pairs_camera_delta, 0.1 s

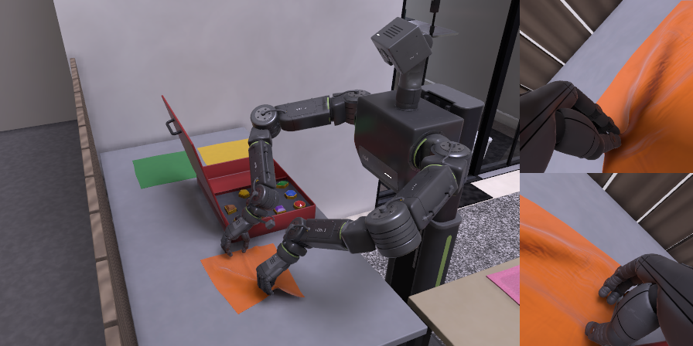R -73 249 1409, 1 87 50, -95 16 -26, 30, tips 13 18 104, 18 61 105, 4 61 105, -11 62 102, -23 63 92. L 23 322 1250, 1 87 50, 95 -16 26, 0, tips 14 -35 104, 17 -43 106, 4 -40 106, -11 -39 102, -23 -40 92. Base. Camera 951, -2 -86 -51

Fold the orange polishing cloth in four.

R: position x=+3 y=+1 z=+2 rotation rx=+0.1 ry=+0.1 rz=-0.3 grip=-1 thumb thumb_x=+0 thumb_y=+0 thumb_z=+0 index index_x=+0 index_y=+0 index_z=+0 middle middle_x=+0 middle_y=+0 middle_z=+0 ring ring_x=+0 ring_y=+0 ring_z=+0 little little_x=+0 little_y=+0 little_z=+0 | L: position x=+0 y=+0 z=+0 thumb thumb_x=+2 thumb_y=-22 thumb_z=-10 index index_x=-1 index_y=+13 index_z=-6 middle middle_x=+0 middle_y=+7 middle_z=-4 ring ring_x=+0 ring_y=+0 ring_z=+0 little little_x=+0 little_y=+0 little_z=+0 | base forward=+0 left=+0 turn_left=+0.0
